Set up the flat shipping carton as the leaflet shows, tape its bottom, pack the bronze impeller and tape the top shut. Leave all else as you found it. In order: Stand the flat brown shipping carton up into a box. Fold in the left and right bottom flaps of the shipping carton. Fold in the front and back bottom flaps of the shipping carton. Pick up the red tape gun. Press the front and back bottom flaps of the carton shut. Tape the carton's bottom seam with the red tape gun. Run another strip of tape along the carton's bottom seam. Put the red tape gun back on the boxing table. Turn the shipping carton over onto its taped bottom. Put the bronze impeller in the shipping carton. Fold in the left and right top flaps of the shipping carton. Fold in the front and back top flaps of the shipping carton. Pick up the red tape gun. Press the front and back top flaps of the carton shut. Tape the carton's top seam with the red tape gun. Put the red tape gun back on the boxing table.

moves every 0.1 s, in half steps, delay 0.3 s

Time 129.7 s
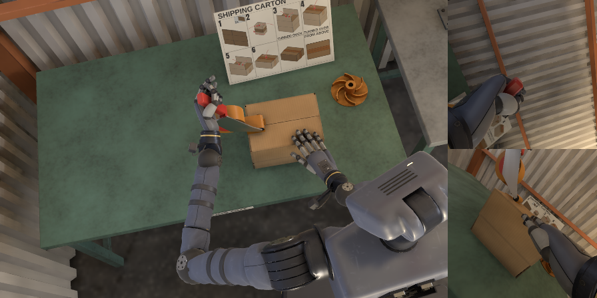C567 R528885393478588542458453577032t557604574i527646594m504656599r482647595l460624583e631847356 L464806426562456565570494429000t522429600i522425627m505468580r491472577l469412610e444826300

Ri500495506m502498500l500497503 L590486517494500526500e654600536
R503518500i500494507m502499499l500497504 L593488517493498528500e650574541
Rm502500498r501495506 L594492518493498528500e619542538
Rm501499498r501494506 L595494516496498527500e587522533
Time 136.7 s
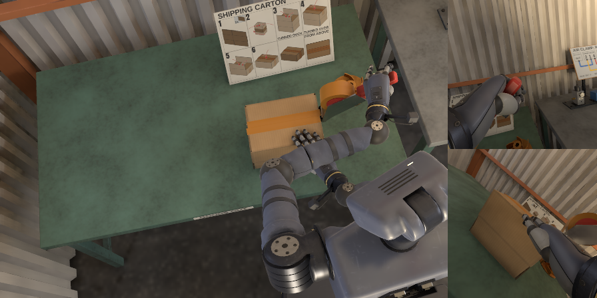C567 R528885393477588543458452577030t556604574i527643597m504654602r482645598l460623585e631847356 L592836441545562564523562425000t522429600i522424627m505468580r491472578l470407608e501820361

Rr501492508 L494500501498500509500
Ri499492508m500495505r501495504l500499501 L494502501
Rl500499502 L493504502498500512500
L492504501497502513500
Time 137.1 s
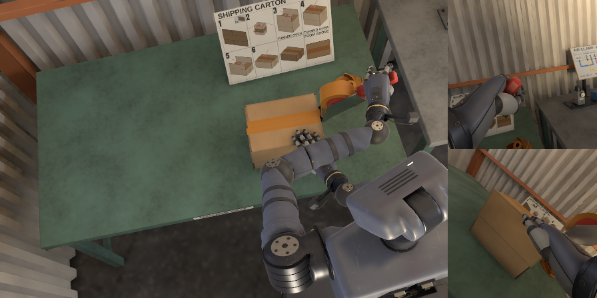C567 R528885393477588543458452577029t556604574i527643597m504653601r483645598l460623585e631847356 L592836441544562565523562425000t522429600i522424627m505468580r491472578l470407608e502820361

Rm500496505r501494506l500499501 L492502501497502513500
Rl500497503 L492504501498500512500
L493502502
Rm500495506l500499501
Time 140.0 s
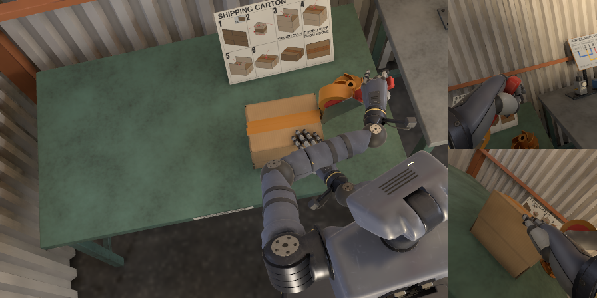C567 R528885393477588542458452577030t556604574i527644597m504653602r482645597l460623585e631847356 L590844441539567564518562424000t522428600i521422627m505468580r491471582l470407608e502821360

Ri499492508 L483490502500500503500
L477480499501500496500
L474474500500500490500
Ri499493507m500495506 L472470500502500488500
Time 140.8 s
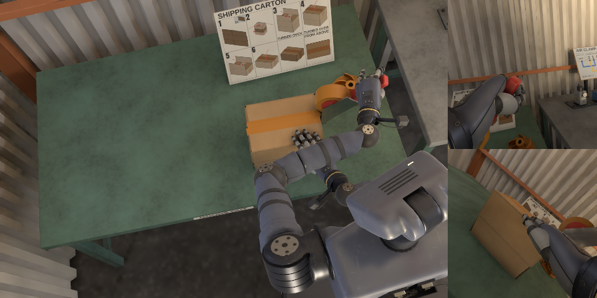C567 R528885393477588542458452577030t556604574i526644597m504654602r482645597l460623585e631847356 L586838440548559565527561425000t522428600i522423627m505468580r491471581l470407608e497823358

Ri500492508 L487484500499500494500
Rm501495505l500499502
Rr501495506 L500496500
hold
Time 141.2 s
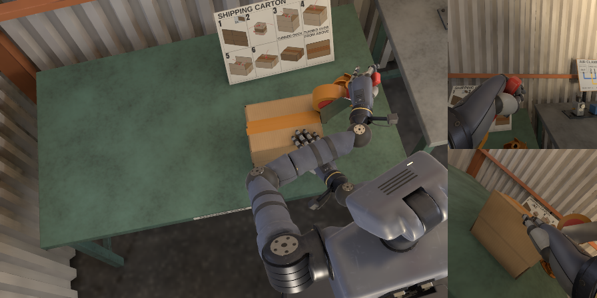C567 R528885393477588543458452577030t556604574i526644597m504654602r482645597l460623585e631847356 L582833440555552566534558426000t522428600i522423627m505468580r491471581l470407608e491824356

hold
Rm501495506r501496504l501496504 L497500503
Rl500499501
Rl501497503 Lr501502491l498501500
Rm500495505r500495505l500499501 Ll497513504
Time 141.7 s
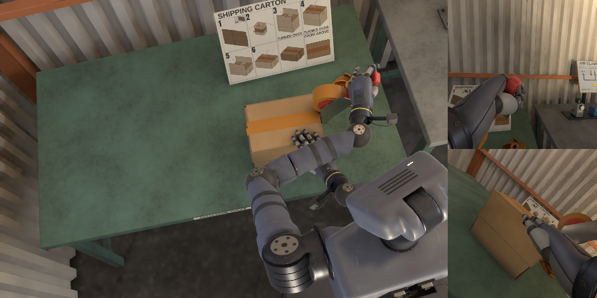C567 R528885393477587543458452577030t556604574i527643597m504653602r482645598l460623585e631847356 L582832440555551566535558426000t522428600i522423627m505468580r491471580l470407608e491824356

Rm500496505l500499500 Ll498514504
Rm500495505 Lr500503492l498514503
Rm500495505 Ll500514502
Rm500493506 Ll502514501
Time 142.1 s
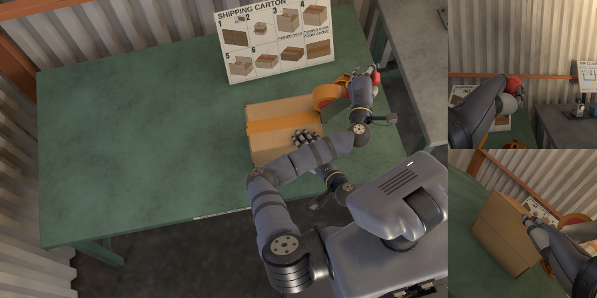C567 R528885393477587543458452577030t556604574i527643597m505654602r483645597l460623586e631847356 L582832440555551566535558426000t522428600i522423627m505468580r491471579l469410609e491824356

Rm500495505l500500501 Ll504513500
Ll505513499
Rm500494506l500499501 Ll505512498
Rm500495506l500498502 Ll505512497
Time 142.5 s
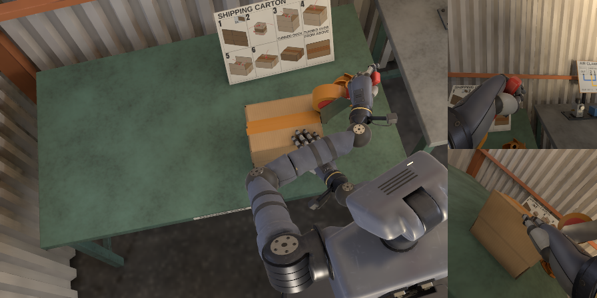C567 R528885393477588542458452577030t556604574i527643597m504653602r482645597l460623584e631847356 L582832440555551566535558426000t522428600i522423627m505468580r491471579l468429613e491824356

hold
Rm500494506 Ll504512496
Rm500494506 Ll504512495
Ll504512495
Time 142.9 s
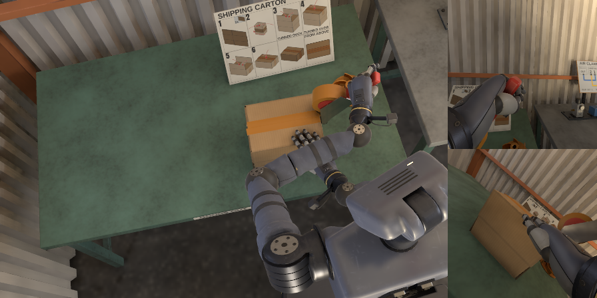C567 R528885393477588542458452577030t556604574i527643597m504653601r482645597l460623585e631847356 L582832440556551566535558426000t522428600i522423627m505468580r491471579l474444611e491824356

L497498500l505511494
L497500497l505510494
hold
hold
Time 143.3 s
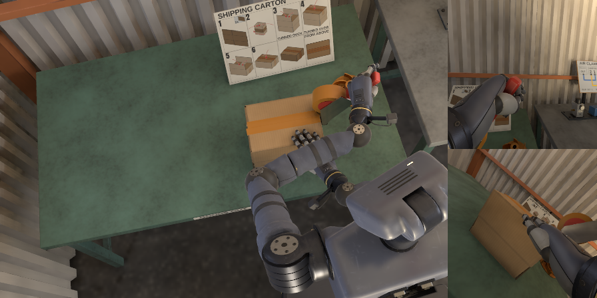C567 R528885393477588542458452577030t556604574i527643597m504653602r482645597l460623585e631847356 L582832440555551566535558426000t522428600i521423627m505468580r491471578l476453608e491824356

hold
L503500503
Rr501495506 L510498503
Rm501494507 L515488504499498502500
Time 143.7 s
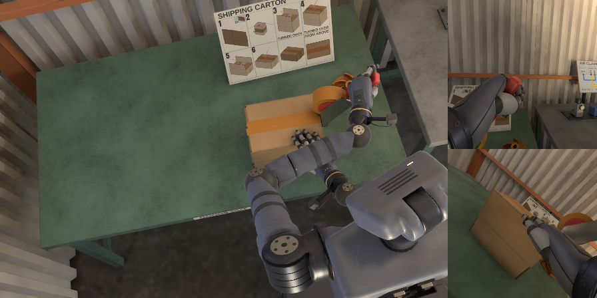C567 R528885393477588542458452577030t556604574i527643597m504653602r482645597l460623585e631847356 L582832440555551566535558426000t522428600i521423627m505468580r491472578l477458605e491824356

L516472506500492500500e523488513
L508446506501486496500e522480521
Rr500496505 L495420506502480491500e518472525
Rm500494506 L475410505499478489500e508474522
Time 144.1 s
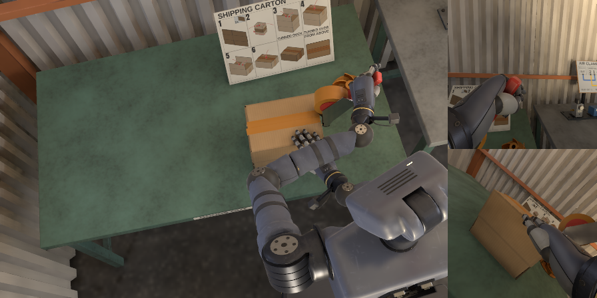C567 R528885393477588543458452577030t556604574i527643597m504653602r482645597l460623585e631847356 L584831440555551566535558426000t522428600i521423627m505468580r491472578l477458605e493824356

Rr500494506 L462410502500480487500e499478514
Rr501491508 L439424499501486486500e470488501
Ri499493508r500492507 L420438494501492483500e445494491
Rr500496504 L405448492501498483500e426496483
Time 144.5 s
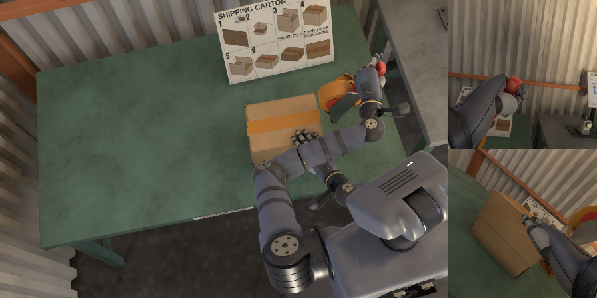C567 R528885393477587543458452577030t556604574i527643597m505654602r483645598l460623585e631847356 L583816441550546573549555432000t522428600i521423627m505468580r491472578l477458605e496820360

Rr500496504 L400452490502500481500e419496475
Ri499494507 L397460490502500481500e416496467
Ri499492508 L398468489500500482500e418498461
Ri499491509 L395478489501500483500e419500451
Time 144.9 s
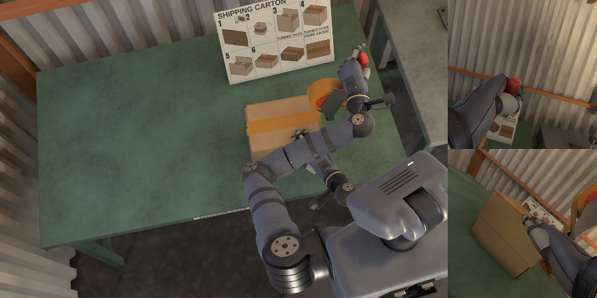C567 R528885393477587543458451577029t556604574i527643597m504653602r482644598l460623585e631847356 L567802440551538577561548437000t522428600i521423627m505468580r491472577l477458605e486819359

Ri499490510 L391488488501500483500e418498443
Ri499492507r501495505l501499502 L388492488501500483500e420496437
Ri500493507 L391494488501500483500e425494433
Rr501495506 L395494489501500483500e433490434
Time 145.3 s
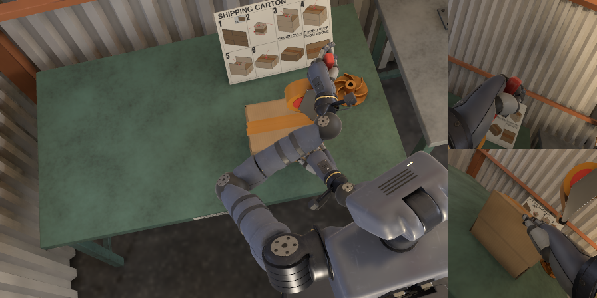C567 R528885393477587543458452577030t556604574i526644597m504653602r482645597l460623585e631847356 L546794438556528578567539437000t522428600i521423627m505468580r491472577l477458605e469819350

Rr501496505l500500501 L404496491501500483500e441486436
Rr500495506l500499501 L427496494502500488500
Rl500499501 L453498497499500494500
L479500501
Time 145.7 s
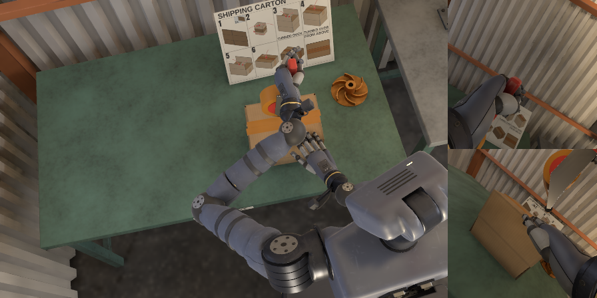C567 R528885393477587543458452577030t556604574i527644597m504653602r482645597l460623585e631847356 L522792435559519578572530438000t522428600i521423627m505468580r491472577l477458605e453818336

hold
Rr501495505
Rm500495506
L499500502
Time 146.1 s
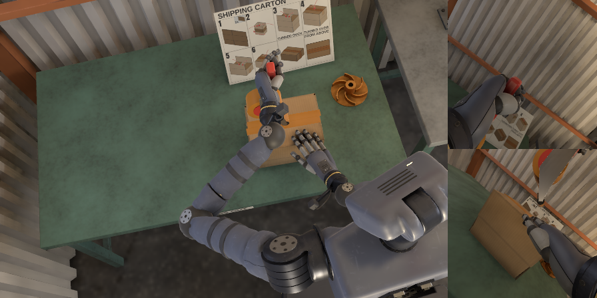C567 R528885393477587543458452577029t556604574i527643597m504653602r482645598l460623586e631847356 L511792434561514578574526438000t522428600i521423627m505468580r491472577l477458605e446817328

Rl500500499
L489500501498500499500
Rm500496505 L473502498499500494500
Rr500496505l499500499 L447504495502500488500e478494464
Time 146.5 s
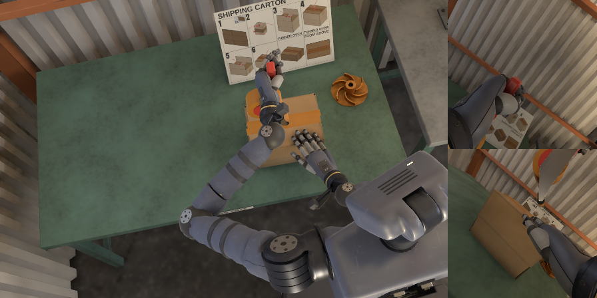C567 R528885393477587543458452577030t556604574i527643597m504653602r482645598l460623586e631847356 L511792434561514578574526438000t522428600i521423627m505468580r491472577l477458605e446817328

Rm500494506l499500499 L420506491504500483500
Rm500491509l499500498 L400506490505500481500e480514429
Rm500492508l499500498 L394508488505500478500e497530428
Rm501495505r501495505l499501497 L394506488506500477500e508536434
